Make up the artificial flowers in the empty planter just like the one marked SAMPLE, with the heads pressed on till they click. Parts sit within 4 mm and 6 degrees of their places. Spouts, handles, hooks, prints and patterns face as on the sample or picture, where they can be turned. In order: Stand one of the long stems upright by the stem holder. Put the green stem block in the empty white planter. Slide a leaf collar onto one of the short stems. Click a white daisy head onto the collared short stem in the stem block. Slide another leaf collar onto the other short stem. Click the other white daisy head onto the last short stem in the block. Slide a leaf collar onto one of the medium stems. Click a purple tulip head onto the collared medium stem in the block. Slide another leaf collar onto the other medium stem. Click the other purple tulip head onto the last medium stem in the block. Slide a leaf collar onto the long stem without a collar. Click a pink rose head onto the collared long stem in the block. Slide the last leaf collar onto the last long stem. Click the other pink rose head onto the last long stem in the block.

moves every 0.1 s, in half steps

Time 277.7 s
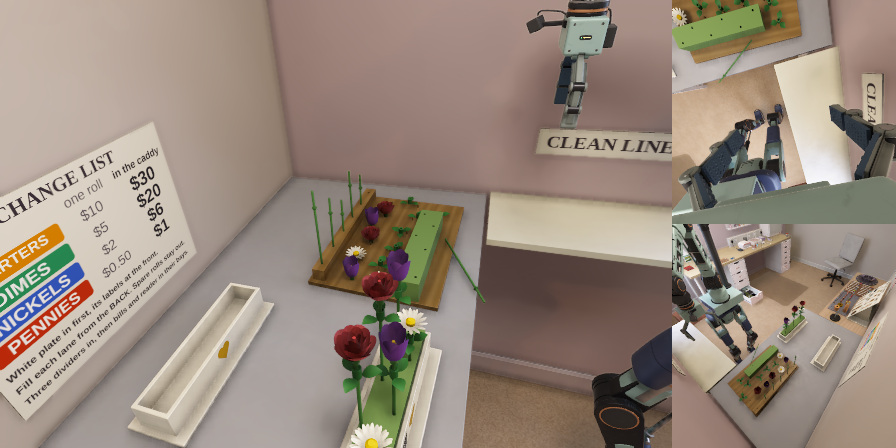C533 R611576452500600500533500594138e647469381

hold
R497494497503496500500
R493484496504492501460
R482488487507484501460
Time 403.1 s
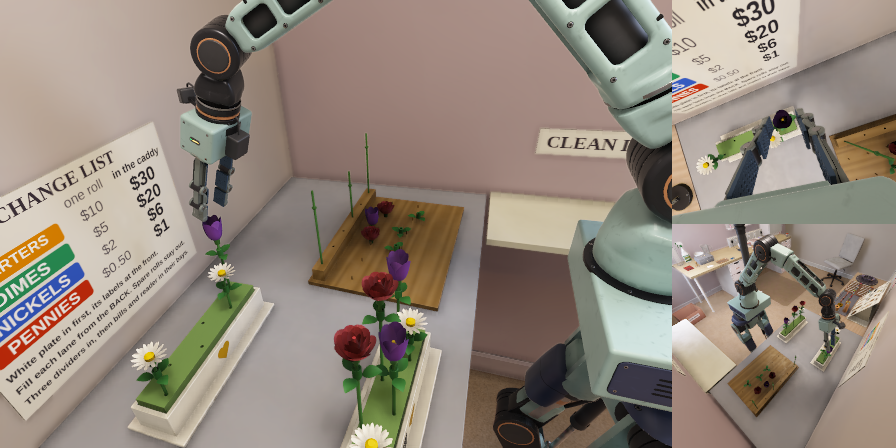C533 R440586408467593518545498589037e543488376

R577470553497498494500
R587488557497498491500
R586504556497498491500
R584512557497498491500
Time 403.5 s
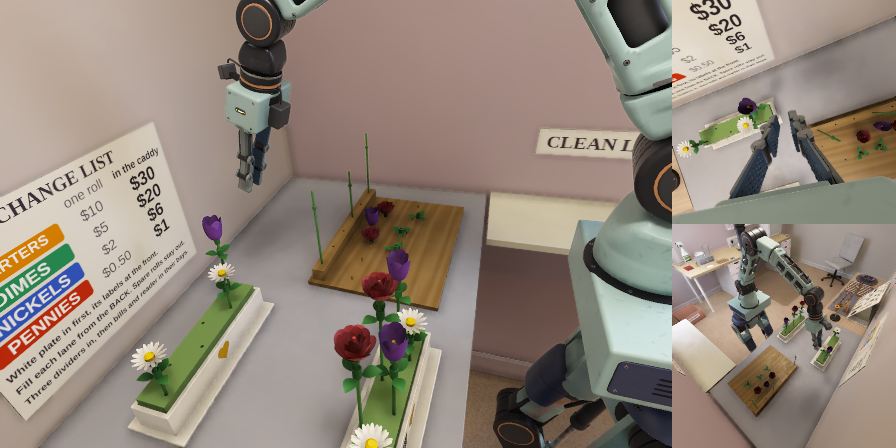C533 R458582420471594516543498590019e554482380

R586518559496498490500
R589522559496496490500
R586526556496496490500
R583530556494498489500
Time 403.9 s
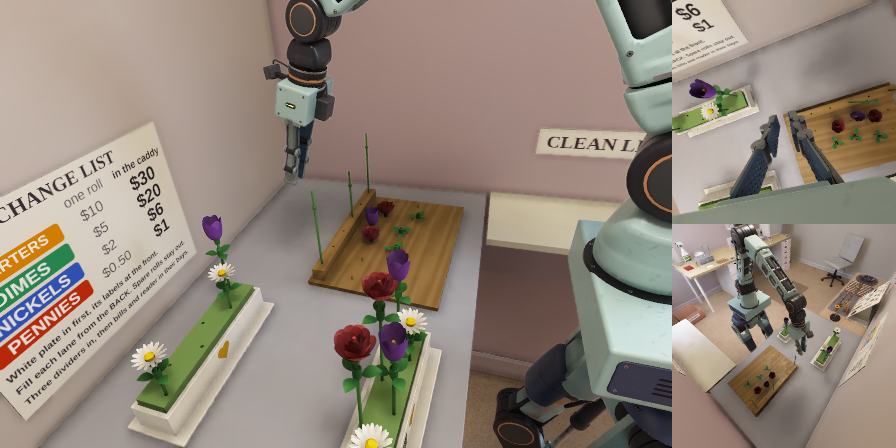C533 R477586432477597512541498591019e562479385

R583534559496498487500
R580538556497498489500
R582540555496498490500
R580544553496496490500
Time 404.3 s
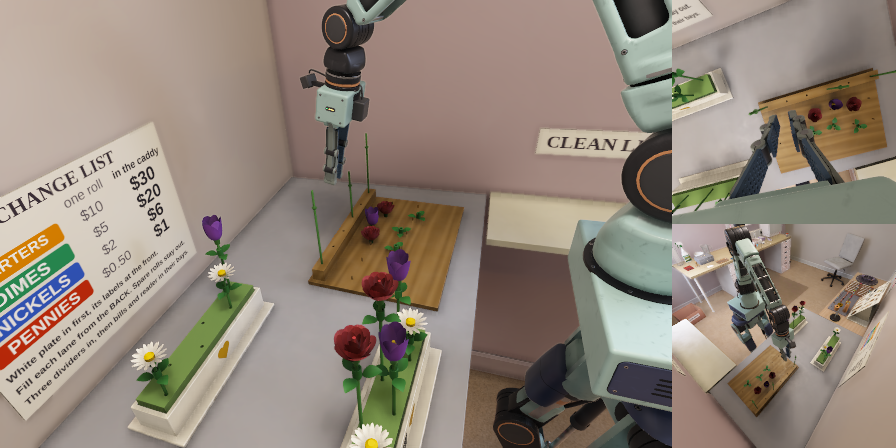C533 R495594444484598508539499592019e565480391

R580548553496496490500
R576550552496498490500
R574556550496498490500
R570558549496498490500
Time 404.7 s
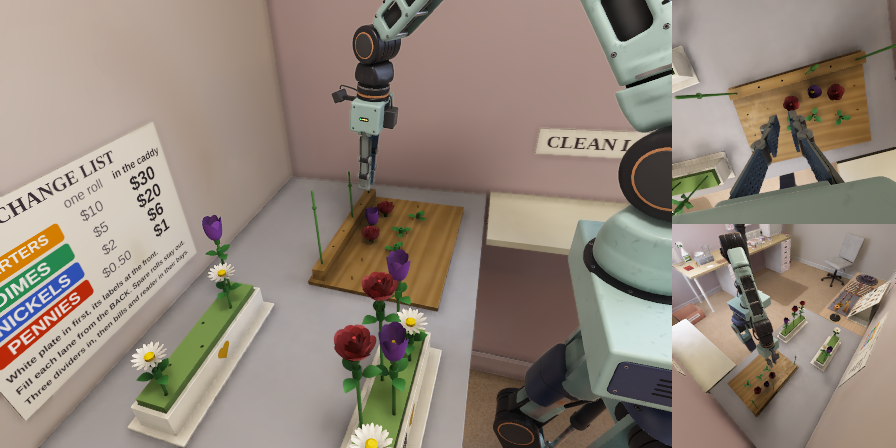C533 R512606455491600504537499593019e567484400

R569564547497498491500
R566570544497498491500
R556578537497498491500
R545580532499498493500
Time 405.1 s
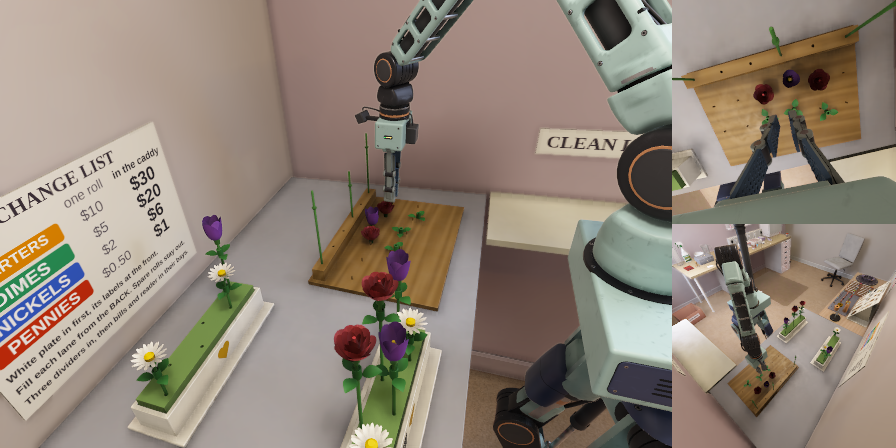C533 R526621464497600501535500594019e567492410

R532574522500498494500
R518564513499498496500
R507546504
R503528503
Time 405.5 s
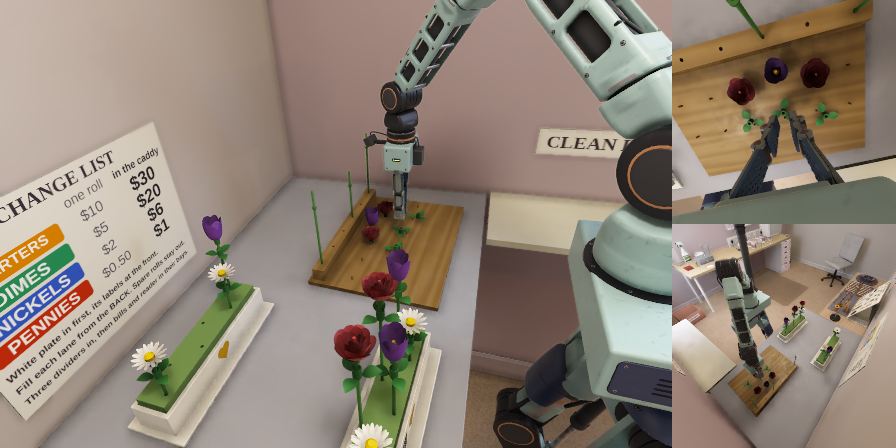C533 R531635467500600499534501594019e565500418

R500512500
hold
hold
R500500500
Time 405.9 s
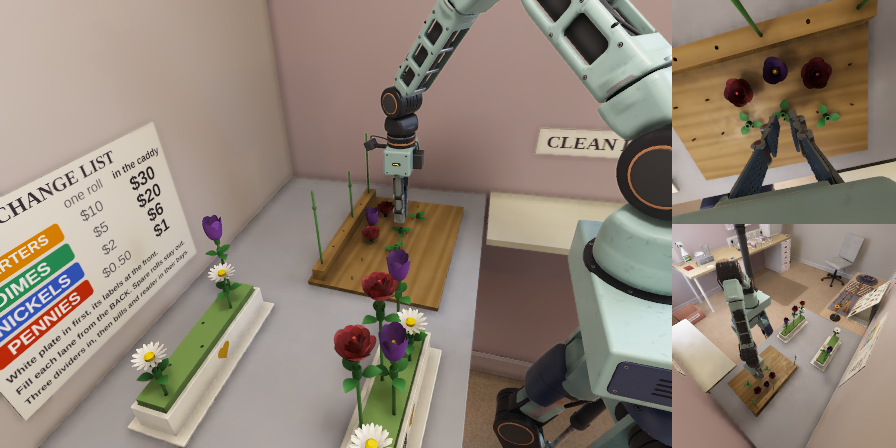C533 R531636467500600500534500594019e565501418

hold
hold
R501510499
R501520496
R500530497
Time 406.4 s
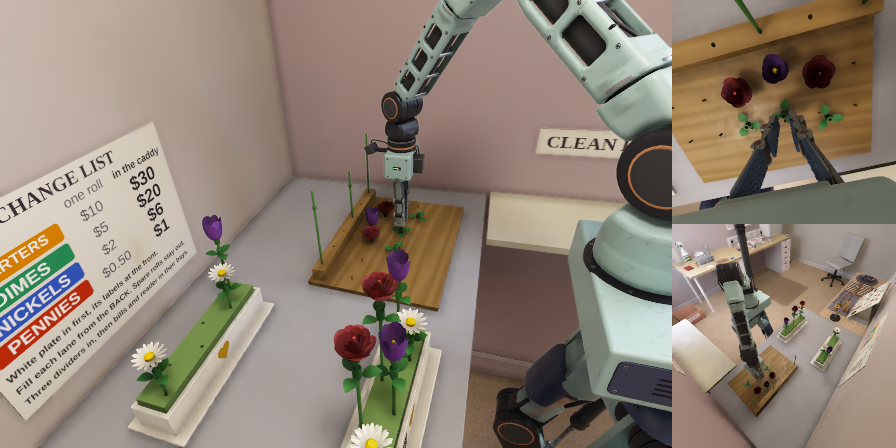C533 R531639466500600500534500594019e564502419

R500530500
R500526500
R500518500
hold
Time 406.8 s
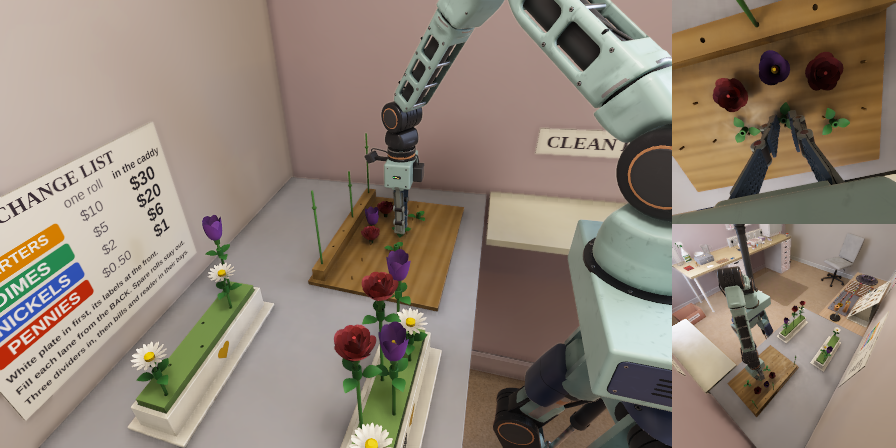C533 R531644466500600500534500594019e563505421

R500502500
R500500500500500500481
hold
hold
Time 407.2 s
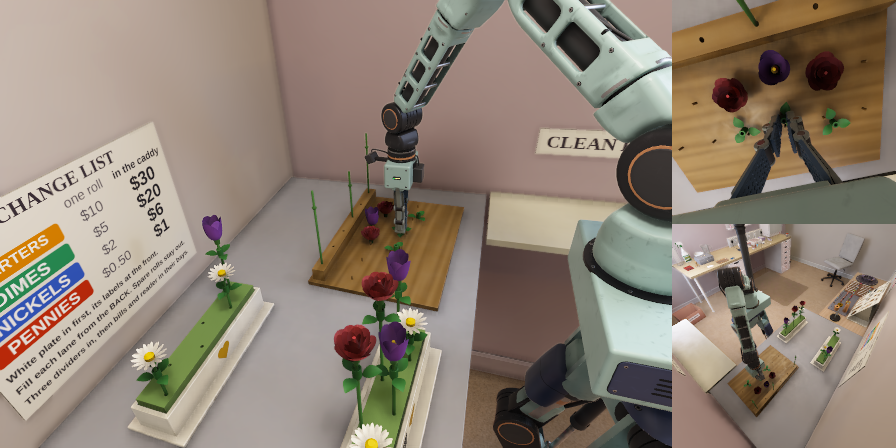C533 R531644466500600500534500594011e563506421

hold
hold
hold
hold
hold
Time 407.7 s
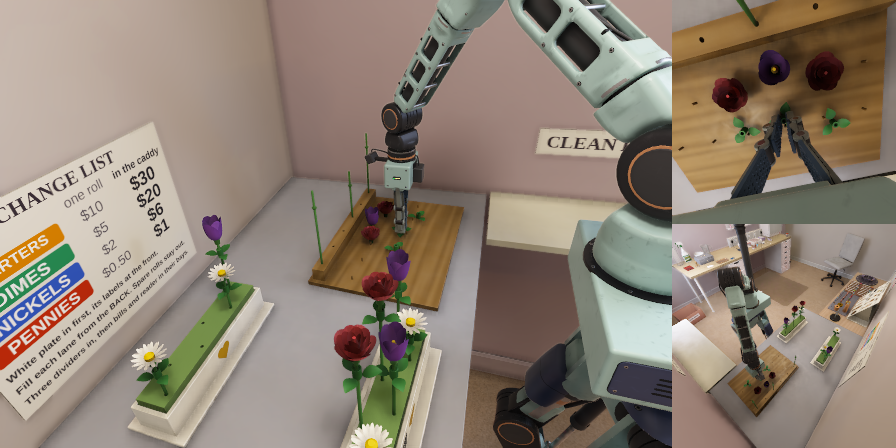C533 R531644466500600500534500594010e563506421

R500484500
R500464500500504500500
R497448500500516500500
R491440503500528500500
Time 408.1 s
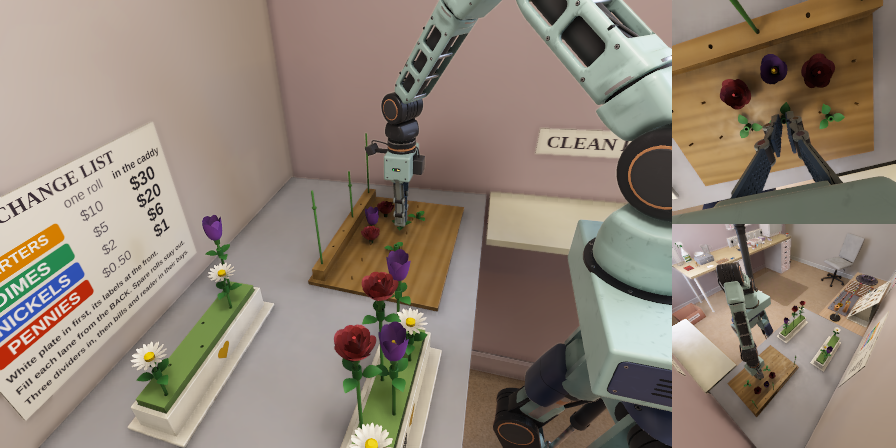C533 R531638466500600500539500592010e564501418

R487440504500534500500
R484444507499536499500
R482448507499536499500
R477450508500536500500
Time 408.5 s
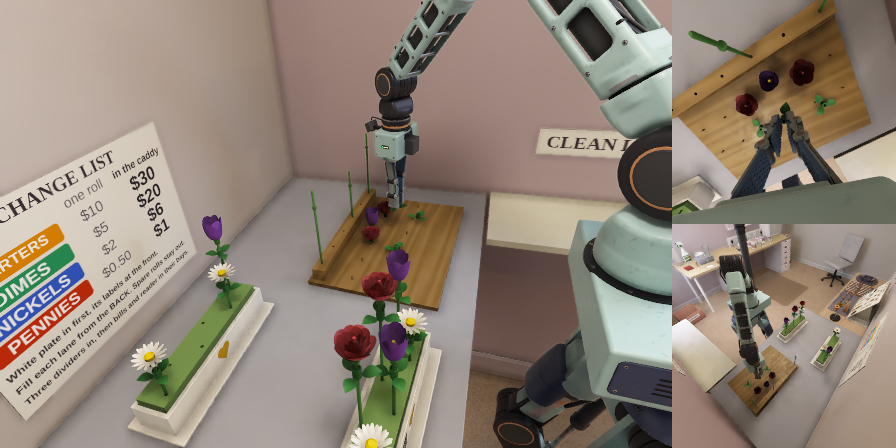C533 R528625468501600500562500579010e562496412

R479456507500536500500
R477458508500536500500
R476460510500536500500
R474460508500538500500
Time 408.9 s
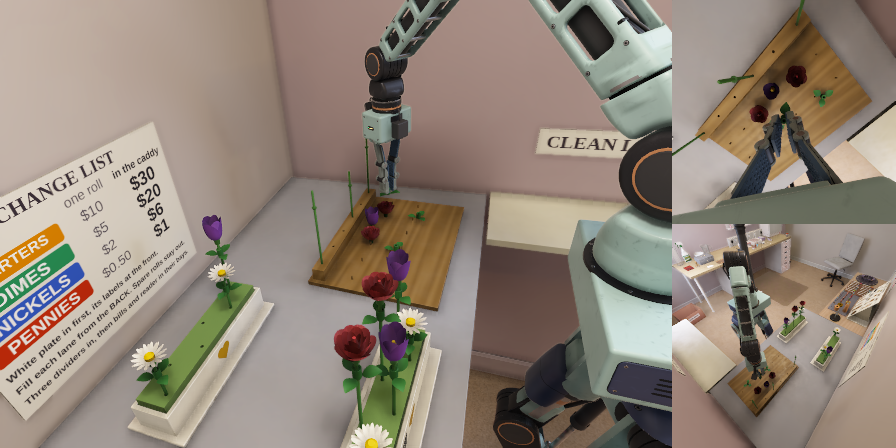C533 R523616469501600500581500559010e560494409

R473462510500538500500
R472462511500536500500e492500494
R470466510500536500500
R469466511500536500500
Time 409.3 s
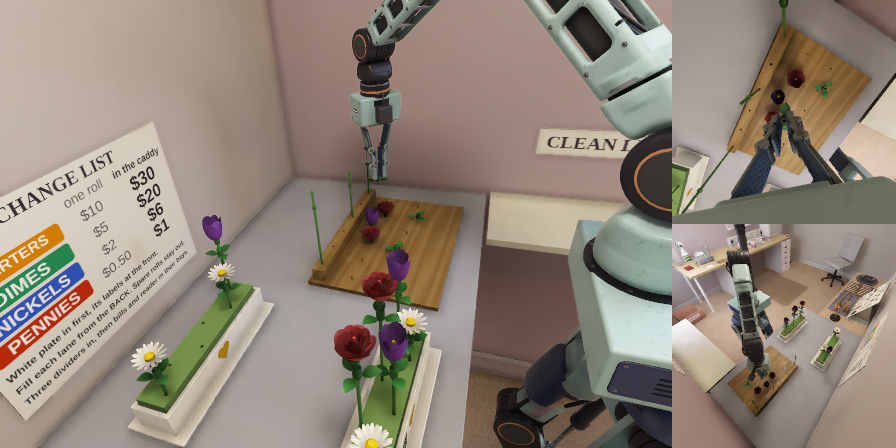C533 R517607472501600500594500534010e557494407

R465464512500536500500
R463464514500536500500
R460464514500536500500
R457468517500534500500
